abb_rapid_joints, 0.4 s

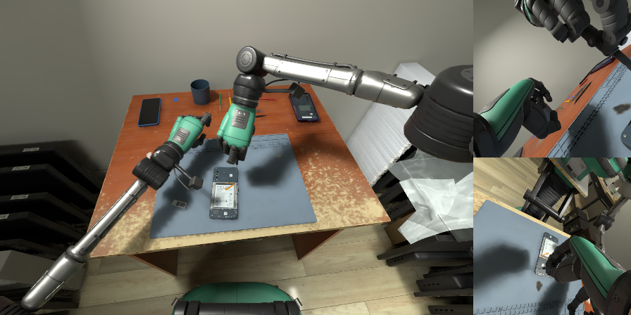R joints 92 18 -94 72 119 -90 -114, 464 -7 848, 8 8 -99, -96 27 -6, 0, tips 13 38 125, 21 48 122, 4 54 123, -9 33 67, -19 34 62. L joints 13 29 -27 105 -3 -8 23, 582 94 824, 73 -26 -63, -52 38 -76, 10, tips 17 -29 107, 18 -65 108, 6 -43 74, -10 -40 66, -21 -40 60. Torso joints 217. Base. Head 0 44. Camera 148 0 1257, 60 0 -80, 0 -100 0
T_ROB_R: MoveAbsJ [91.9,18.0,-93.6,72.0,118.5,-90.2,-114.2], vmax, fine, tool0;
T_ROB_R: g_MoveTo 0.0;
T_ROB_R: Set_thumb [13.0,38.1,124.5];
T_ROB_R: Set_index [20.6,48.1,122.5];
T_ROB_R: Set_middle [4.1,53.8,122.7];
T_ROB_R: Set_ring [-8.8,32.6,67.3];
T_ROB_R: Set_little [-19.3,34.1,62.3];
T_ROB_L: MoveAbsJ [13.2,29.0,-26.6,104.5,-3.4,-8.0,22.8], vmax, fine, tool0;
T_ROB_L: g_MoveTo 10.4;
T_ROB_L: Set_thumb [17.3,-28.9,106.6];
T_ROB_L: Set_index [17.8,-65.4,108.1];
T_ROB_L: Set_middle [5.9,-43.2,73.9];
T_ROB_L: Set_ring [-9.7,-39.9,65.8];
T_ROB_L: Set_little [-20.9,-39.5,59.5];
Set_torso [216.5];
Set_base [0.0,0.0,0.0];
Set_head [0.1,43.9];

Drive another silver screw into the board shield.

T_ROB_R: MoveAbsJ [91.7,18.0,-93.6,71.9,118.4,-90.0,-114.2], vmax, fine, tool0;
T_ROB_R: g_MoveTo 0.4;
T_ROB_R: Set_thumb [11.0,46.1,121.7];
T_ROB_R: Set_index [20.3,46.6,122.0];
T_ROB_R: Set_middle [4.7,49.0,120.3];
T_ROB_R: Set_ring [-9.0,32.6,66.8];
T_ROB_R: Set_little [-18.3,34.2,62.6];
T_ROB_L: g_MoveTo 10.3;
T_ROB_L: Set_thumb [17.3,-28.4,106.8];
T_ROB_L: Set_index [17.8,-64.7,108.0];
T_ROB_L: Set_middle [5.8,-43.3,74.1];
T_ROB_L: Set_ring [-9.7,-40.3,65.1];
T_ROB_L: Set_little [-20.7,-39.5,59.7];
Set_base [0.0,0.1,0.0];
Set_head [0.2,43.9];
